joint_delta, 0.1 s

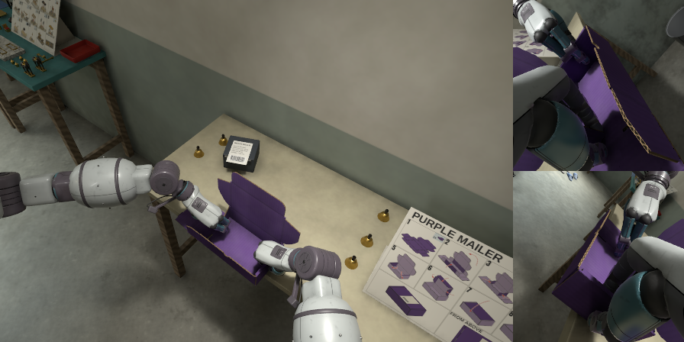R joints 51 40 -46 99 82 -63 -62, 636 -88 833, 17 12 -98, -7 99 11, 0, tips 22 50 152, 24 75 153, 9 56 78. L joints 47 47 -47 105 74 -47 -61, 647 133 822, 40 -8 -91, -4 99 -11, 0, tips 19 -48 151, 23 -81 155, 9 -54 89. Torso joints 514. Base. Camera 224 -346 1809, 52 41 -75, 64 -76 3

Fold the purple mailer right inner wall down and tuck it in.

R500499497503485503516500t500504499i500496499m500500501 L500497497490503497497504t503506502i500503499m500500502 B500500500
